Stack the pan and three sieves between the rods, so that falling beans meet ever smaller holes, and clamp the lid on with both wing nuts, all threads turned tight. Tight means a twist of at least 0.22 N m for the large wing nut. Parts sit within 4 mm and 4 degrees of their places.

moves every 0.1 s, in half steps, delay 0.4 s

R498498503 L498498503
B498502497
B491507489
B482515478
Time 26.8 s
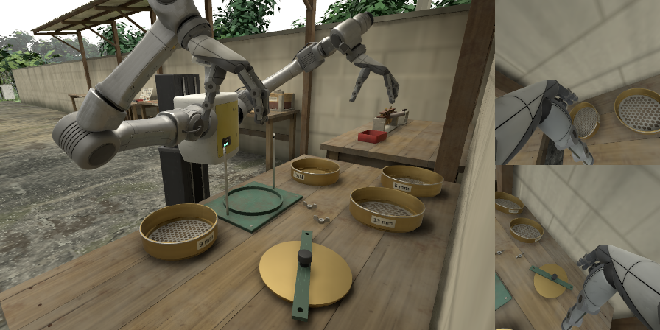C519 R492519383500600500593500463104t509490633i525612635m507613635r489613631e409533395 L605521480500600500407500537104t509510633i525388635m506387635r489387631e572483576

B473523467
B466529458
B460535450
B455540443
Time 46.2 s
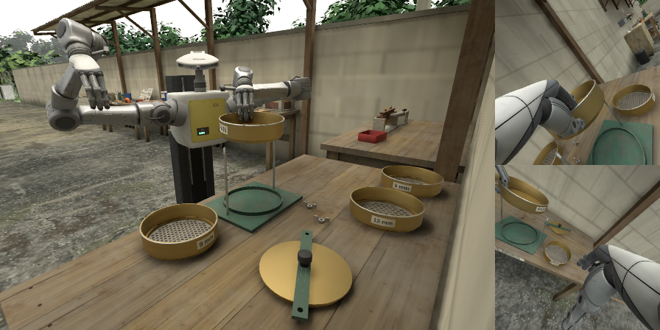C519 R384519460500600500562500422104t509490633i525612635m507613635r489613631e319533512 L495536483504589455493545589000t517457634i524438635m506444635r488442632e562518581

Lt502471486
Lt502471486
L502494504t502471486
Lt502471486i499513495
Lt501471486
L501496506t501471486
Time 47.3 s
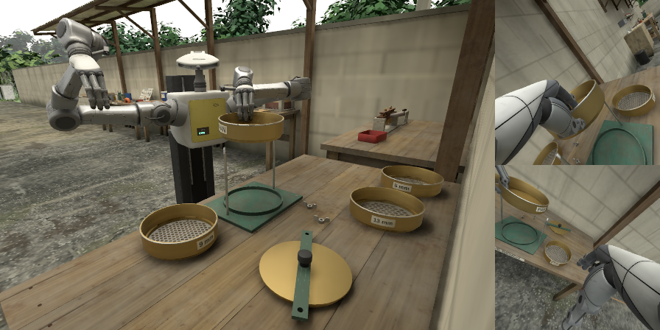C519 R384519460500600500562500422104t509490633i525612635m507613635r489613631e319533512 L495537483504589455493545589000t517457634i525438635m506444635r489442632e563518581

L501572498486500496500t501471486e506572494
L500586500491500499500t501471486e505576496
Re500500500 L499592502t501471487e501576498
L501592503t501471487i499512496e498576499
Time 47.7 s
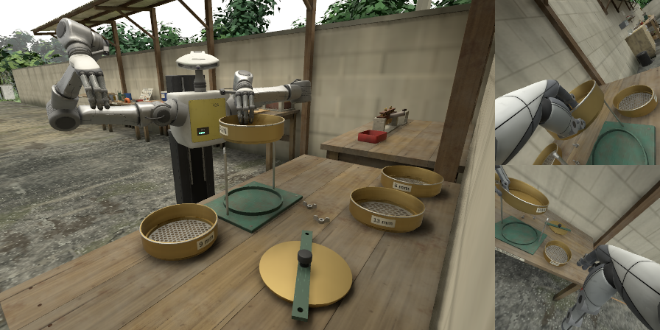C519 R384519460500600500562500422104t509490633i525612635m507613635r489613631e319533512 L495541482505587451494550587000t517457634i525438635m506444635r488443632e564526580

L501594503t501471486e499578504
L501592503t501471486r501508496e495576504
L499590504t501471486e492570504
L499582504t501471486
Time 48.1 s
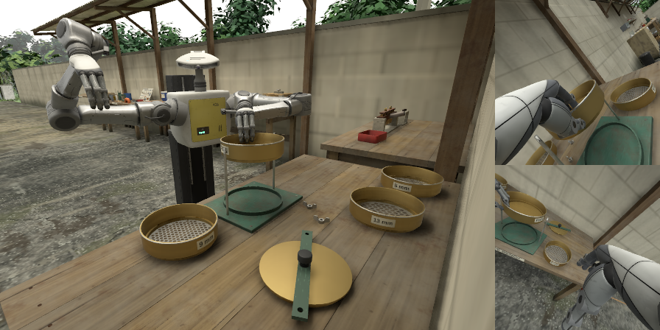C519 R384519460500600500562500422104t509490633i525612635m507613635r489613631e319534512 L495561481506585447494553585000t517457634i525438635m506444635r488443632e564541580

L499570504t501471486
L499556504t501471486r500507497
L499538504t501471486
L501524503t501471486
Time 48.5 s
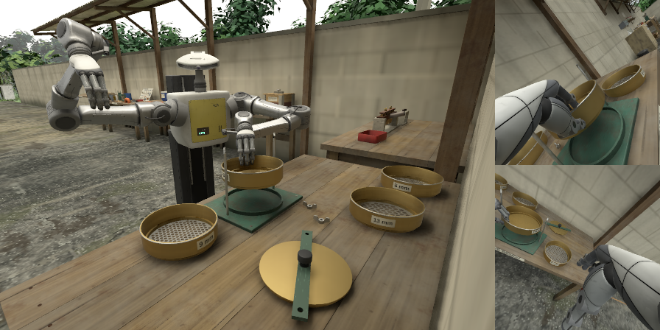C519 R384519460500600500562500422104t509490633i525612635m507613635r489613631e319533512 L495581481506585447494553585000t517457634i526438635m506444635r489443632e563556582

L501514503t501471486r500508496
L499506504t501471486
L498500506t501471486
L499496509t501471486
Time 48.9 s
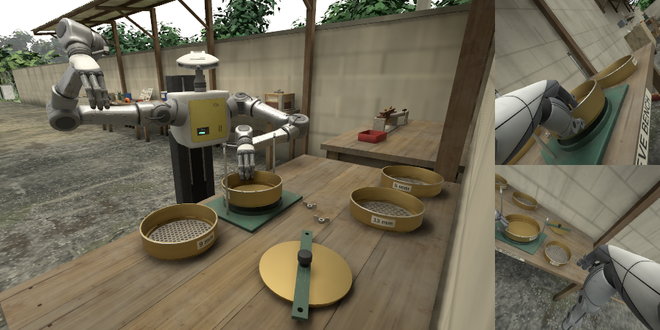C519 R384519460500600500562500422104t509490633i525612635m507613635r489613631e319533512 L495593481506585447494553585000t517457634i526438635m506444635r489442632e562564583

L499496509t500471486e499494497
L499496509t500471486e501494498
L499496504t500471486e500500500
L501498503500500500500t500471486e498500499
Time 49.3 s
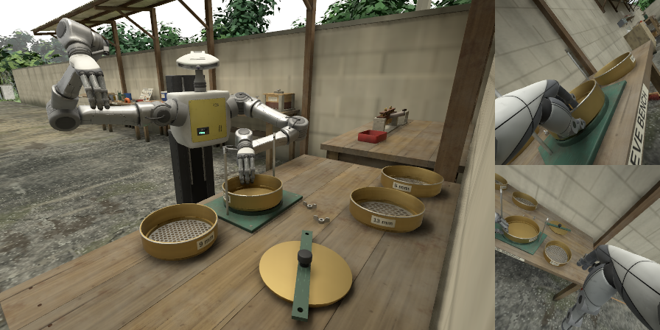C519 R384519460500600500562500422104t509490633i525612635m507613635r489613631e319533512 L495595481506585447494553585000t517457634i526438635m506444635r488443632e562566584

L502500501502500501500t500471486r501507497e498498496
L500500500502500501500t500471486e498498496
Lt500471486e496498495
Lt500471487
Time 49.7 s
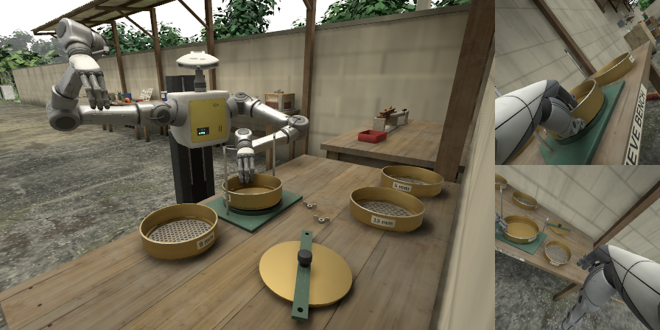C519 R384519460500600500562500422104t509490633i525612635m507613635r489613631e319533512 L495595482506585448494553585000t517457634i526438635m506444635r488443632e562564583

L501498503498502499500t500471487
Lt500471487m500509495
Lt500471486
L501500503500500500500t500485494i499506498m500505497r500504498
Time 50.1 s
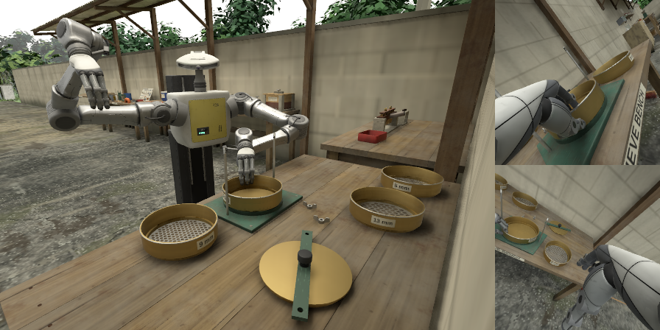C519 R384519460500600500562500422104t509490633i525612635m507613635r489613631e319533512 L495596482505586450493550586000t517457634i526438635m506444635r489443632e562563583

Lt500500499i500501500m499500500r500500501
Lt500501500i500499500m499500500r500499500
Lm499499500
Lt500501500r500499499
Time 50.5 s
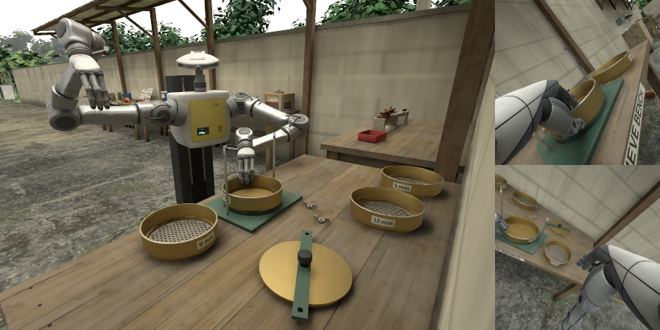C519 R384519460500600500562500422104t509490633i525612635m507613635r489613631e319533512 L495596482505587450494550586000t517457634i526438635m507444635r489443632e562563583

Li500500499m500499500r500499500
Lt499505500i500496500m500495500r500495500
Lt499506500i499494499m500492499r500492499
Lt499506501i499495500m500493500
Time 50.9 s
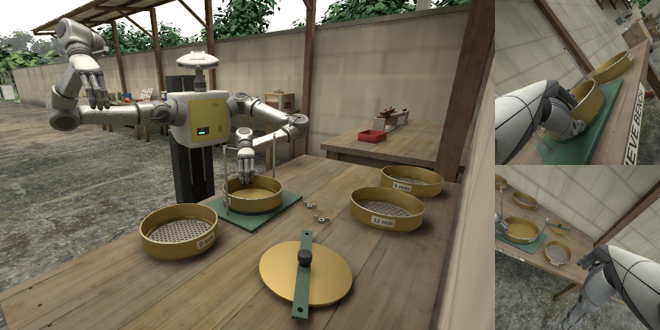C519 R384519460500600500562500422104t509490633i525612635m507613635r489613631e319533512 L495596482504587451494550587004t517459634i526435636m506442636r489441632e562563583

Lt500502500i499499500
L501490503t499503500i500498500m501496500r500496500
L501478503t499505500i500497500m501494500r500495500
L501458503i500497500
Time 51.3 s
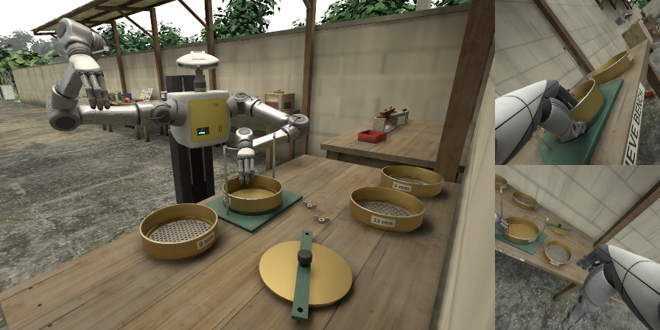C519 R384519460500600500562500422104t509490633i525612635m507613635r489613631e319533512 L495596482505587450494550587015t516464634i525431635m506436635r489435631e562563583

L503432502500498500500i500500501
L508410503t500502500i500500501r500498500
L514398504500496500500m500499500e512426496
L523396506500494500500e511416498
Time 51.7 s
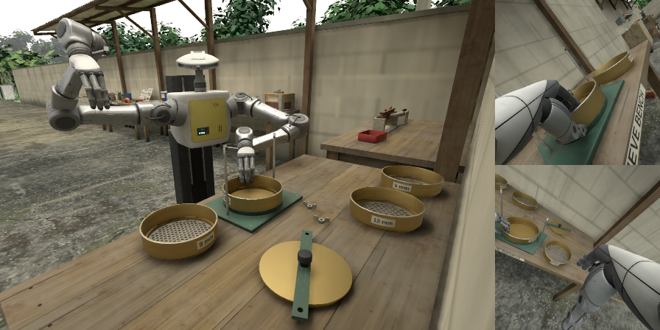C519 R384519460500600500562500422104t509490633i525612635m507613635r489613631e319533512 L495593482505587450494550586024t515469634i525428635m507430635r489429631e563560583

L533396505500492500500i500500499
L540398505500492500500
L544400506500490500500
L555410508500488500500e513432523
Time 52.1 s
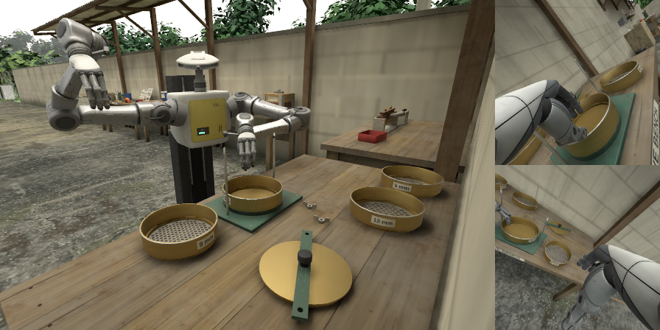C519 R384519460500600500562500422104t509490633i525612635m507613635r489613631e319533512 L497574482506587450492550586028t515471634i525427636m507428635r489427631e565546582

L573426510501484498500
L587450510501480498500
L599476511500476500500
L603498511500476500500e524500540
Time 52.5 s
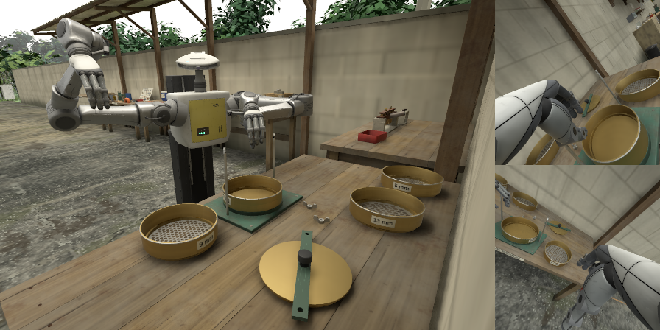C519 R384519460500600500562500422104t509490633i525612635m507613635r489613631e319533512 L506553483509587451486550586028t515471634i525427635m507427635r489427631e568531586

L603514511502476501500e520506535
L603522511500476500500e520512535
L600526512500476500500
L600530512500476500500
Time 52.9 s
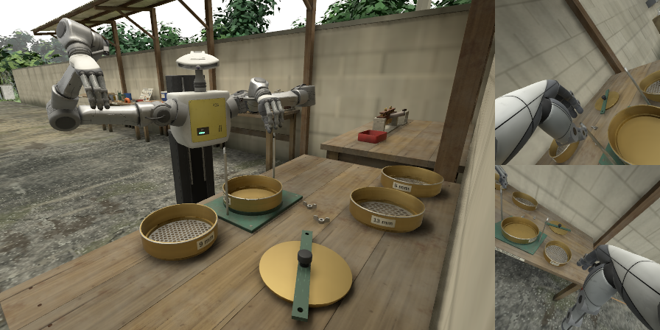C519 R384519460500600500562500422104t509490633i525612635m507613635r489613631e319533512 L526545484516587454473549583028t515471634i525427635m507427635r489427631e573527595

L600530512500478500500
L600530512500478500500
L600530512502476501500e508516517
L600530509502476501500e506508513
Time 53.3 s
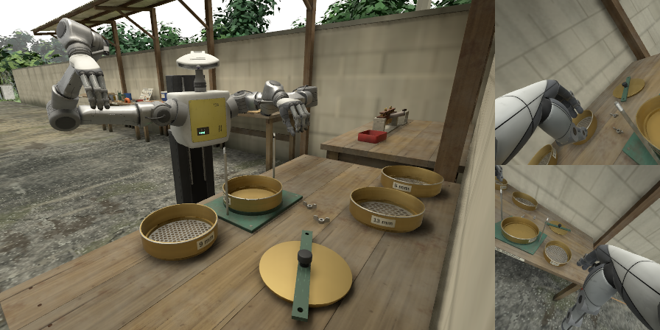C519 R384519460500600500562500422104t509490633i525612635m507613635r489613631e319534512 L548550487523588458459548577028t515471634i525427635m507427635r489427631e577530602

L600530509500478500500
L600530512500478500500
L600528512500476500500
L600528512500476500500e503516499
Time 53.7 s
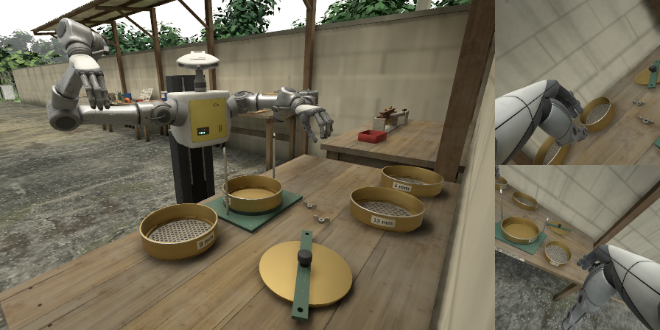C519 R384519460500600500562500421104t509490633i525612635m507613635r489613631e319534512 L570557489529588463446547570028t515471634i525427635m507427635r489427631e579533607

L599530511500478500500e501516496
L600528509500478500500e497518491
L600530509500476500500e493520486
L597532510500476500500e492516480
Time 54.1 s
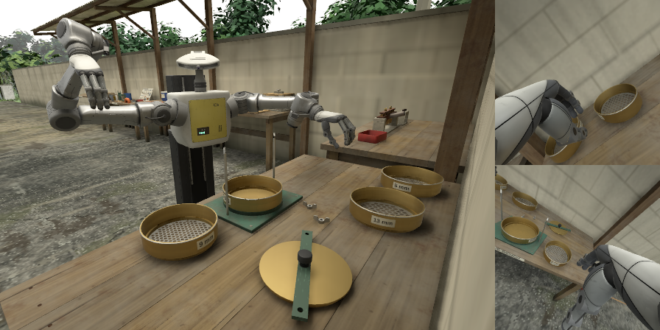C519 R384519460500600500562500422104t509490633i525612635m507613635r489613631e319534512 L592564490534589469434546560028t515471634i525427635m507427635r489427631e580537609

L591538511498478499500
L578542509498482499500
L556546506500488500500
L535540505501492498500
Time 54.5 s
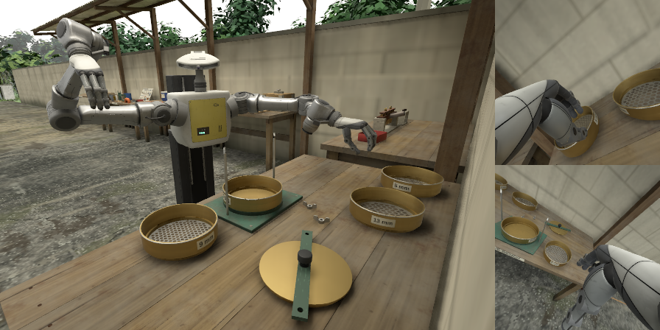C519 R384519460500600500562500421104t509490633i525612635m507613635r489613631e319534512 L614571492538589476425545548028t515471634i525427635m507427635r489427631e579540607

L519528503499496497500
L509514504498498499500
L503506502
L499500502
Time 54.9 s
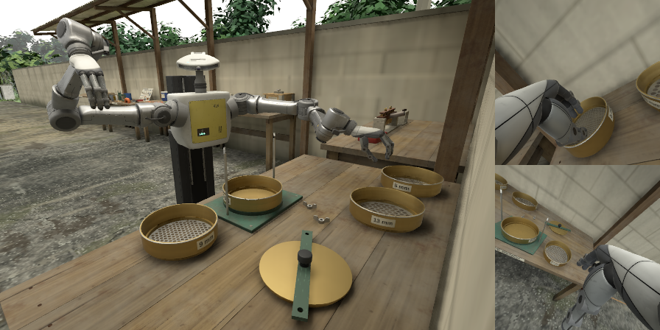C519 R384519460500600500562500422104t509490633i525612635m507613635r489613631e319534512 L629580494540590480420544539028t515471634i525427635m507427635r489427631e578546603

hold
hold
L499508502e496500492
L497520501
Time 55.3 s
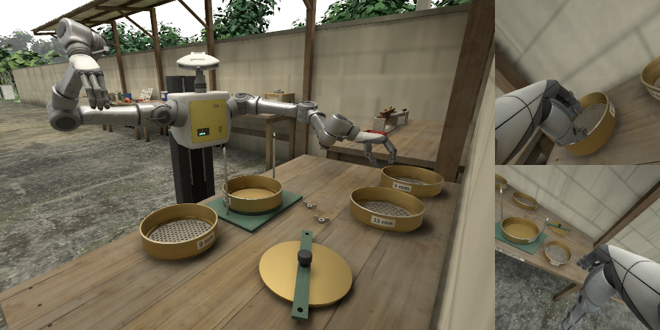C519 R384519460500600500562500422104t509490633i525612635m507613635r489613631e319534512 L631583494541589481419545538028t515471634i525427635m507427635r489427631e577548603

L497538501
L499556502500498500500t500498500m500502500r500501500
L501554503t501495500i500504500m500505500r500505500
L501548503m500505500
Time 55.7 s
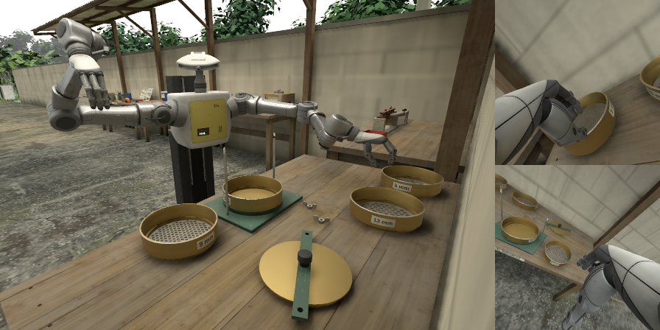C519 R384519460500600500562500421104t509490633i525612635m507613635r489613631e319533512 L631584494541589481419545538028t515471634i525427635m507427635r489427631e577548602

L501532503498500499500t501496500i500504500m500505500r500505500
L498520503t501496500i500504500m500506500r500505500
Li500504500m500505500r500505500
L501502503t501496500i500504500m500506499r500505500
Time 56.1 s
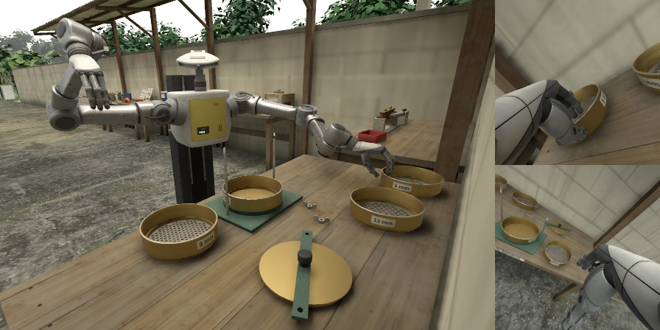C519 R384519460500600500562500421104t509490633i525612635m507613635r489613631e319534512 L630595494541589481419545538022t515468634i525429635m507430636r489430631e575555601

Lt501496500i500499500m500506500r499505500
Li500499500m500505500r499505500
Lt501496500m500505500r500505500
Lm500500499r501500500
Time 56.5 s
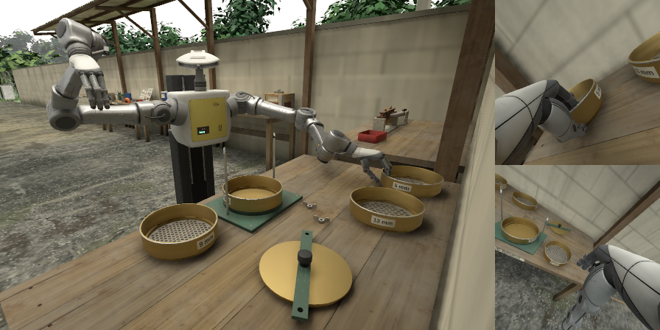C519 R384519460500600500562500422104t509490633i525612635m507613635r489613631e319534512 L630599494542589481419546537012t516464634i525434635m507437636r489436631e575557601

Lt501496500r500499500
Lt500495498i500503499m499503498r500502499
Lt501484494i499509497m499508498
Lt503475488i498515495m499511496r500504498
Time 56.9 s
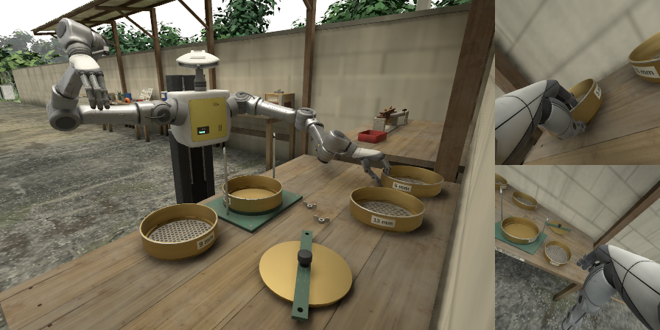C519 R384519460500600500562500422104t509490633i525612635m507613635r489613631e319534512 L630600494541589481419546537005t517459634i525433635m507442636r489441632e575557601

L499494502t503473487i498514495m500511495r500505498e499492494
L493484503500502500500t503474487
L486470503500504500500t502474488
L468446500498506499500t502475488
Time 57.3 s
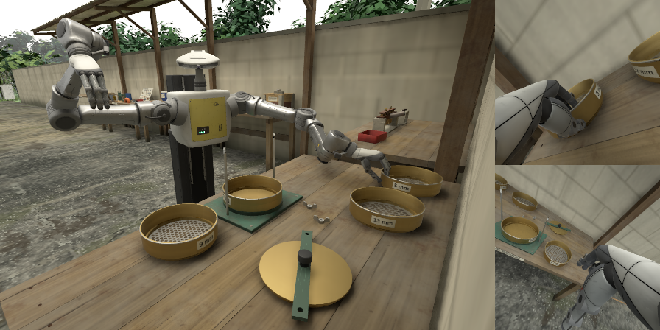C519 R384519460500600500562500422104t509490633i525612635m507613635r489613631e319534512 L630600494541589481419546538000t518456633i525437634m506443636r489441631e575557601

L450428500498510499500t502475488
L427422497499516497500t502474488m498510495e513462521
L413428497499520497500t502474488e512462518
L404434496501522498500t502474488m498511494r500505498e508468513
